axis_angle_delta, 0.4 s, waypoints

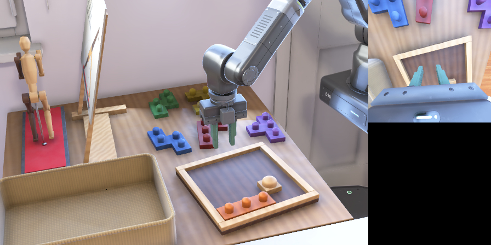R 608 75 98, 0 0 -100, -99 15 0, 34. Camera 1135 1130 863, -32 -80 -51, -92 39 -5

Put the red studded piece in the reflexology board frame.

position: -2.6 -14.6 -1.5; rotation: -0.02 0.00 1.00 24.6
